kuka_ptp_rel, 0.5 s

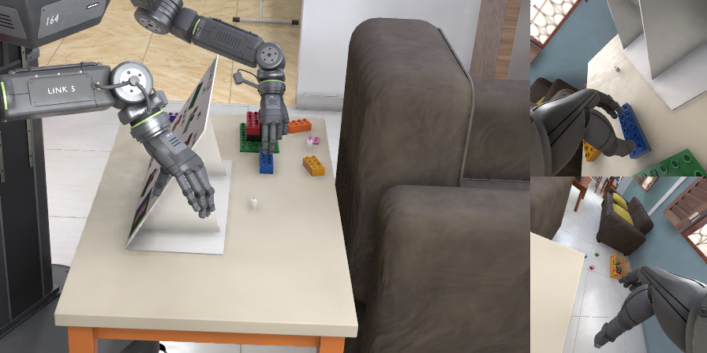R joints 54 58 -67 115 39 -69 59, 520 -227 242, 0 0 -100, 100 0 0, 81, tips 13 -10 103, 18 89 104, 3 90 105, -11 90 102, -24 88 86. L joints -19 43 11 88 82 -64 -76, 344 405 49, -1 0 -100, -58 81 1, 46, tips 13 -10 104, 20 -68 105, 5 -68 105, -8 -34 55, -18 -33 50. Torso joints 670. Base. Camera 1198 -1279 923, -40 80 -45, 88 47 5

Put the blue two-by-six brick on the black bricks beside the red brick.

L: PTP_REL {A1 1.87, A2 0.02, A3 -1.58, A4 -1.79, A5 0.54, A6 -1.13, A7 -2.55}
L: GRIP(45.9)
